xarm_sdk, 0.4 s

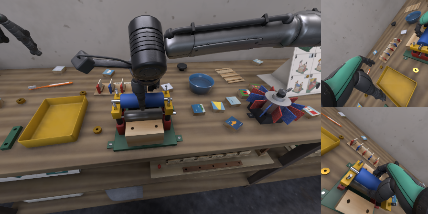R 460 3 121, 0 1 -100, 100 2 1, 36, tips 17 20 124, 25 71 125, 6 71 125, -10 43 56, -22 42 50. L 499 298 243, -1 1 -100, -91 43 1, 96, tips 15 9 124, 24 -103 125, 6 -103 126, -10 -40 66, -21 -39 60. Base. Head -7 36. Camera 163 -11 393, 69 -10 -71, -12 -99 2
right.set_servo_cartesian([460.0, 2.5, 121.2, 179.7, -0.6, 91.1])
right.set_gripper_position(317)
right.move_thumb(16.8, 20.5, 124.2)
right.move_index(24.5, 71.3, 125.3)
right.move_middle(6.4, 71.2, 125.2)
right.move_ring(-10.2, 43.2, 55.7)
right.move_little(-22.0, 42.1, 50.5)
left.set_servo_cartesian([498.9, 297.9, 243.1, 179.4, 0.1, -115.2])
left.set_gripper_position(850)
left.move_thumb(14.9, 9.2, 123.9)
left.move_index(23.5, -102.5, 125.4)
left.move_middle(6.1, -103.1, 125.6)
left.move_ring(-10.1, -39.9, 65.7)
left.move_little(-21.2, -39.3, 59.7)
base.move(0.0, 0.0, 0.0)
head.move(-7.0, 35.6)

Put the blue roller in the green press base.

right.set_servo_cartesian([460.2, 2.6, 114.0, 179.7, -0.6, 91.0])
right.set_gripper_position(188)
right.move_thumb(19.4, 55.7, 112.1)
right.move_index(22.3, 53.4, 120.4)
right.move_middle(5.8, 53.7, 119.1)
right.move_ring(-10.6, 42.7, 55.6)
right.move_little(-21.3, 41.2, 50.9)
left.set_servo_cartesian([498.5, 297.9, 243.3, 179.4, 0.2, -115.2])
left.set_gripper_position(849)
left.move_thumb(14.9, 8.8, 124.4)
left.move_index(23.5, -102.5, 125.5)
left.move_middle(6.0, -103.1, 125.5)
left.move_ring(-10.1, -39.9, 65.9)
left.move_little(-21.3, -39.3, 59.4)
base.move(-0.1, 0.0, 0.0)
head.move(-7.1, 35.6)
